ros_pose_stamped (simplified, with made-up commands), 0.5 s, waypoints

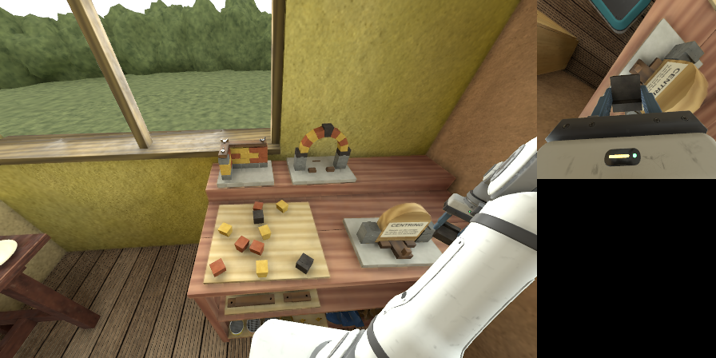R 455 -375 225, -5 12 -99, 60 80 7, 48. Base. Head 8 39. Camera 8 161 753, 77 10 -63, 13 -99 0
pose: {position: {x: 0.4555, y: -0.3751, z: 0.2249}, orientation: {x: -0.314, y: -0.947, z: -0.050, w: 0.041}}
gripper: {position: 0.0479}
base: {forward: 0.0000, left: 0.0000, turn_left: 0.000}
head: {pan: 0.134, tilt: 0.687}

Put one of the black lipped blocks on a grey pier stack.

pose: {position: {x: 0.5429, y: -0.4469, z: 0.2088}, orientation: {x: -0.540, y: -0.835, z: -0.076, w: 0.074}}
gripper: {position: 0.0400}
base: {forward: 0.0002, left: 0.0000, turn_left: 0.000}
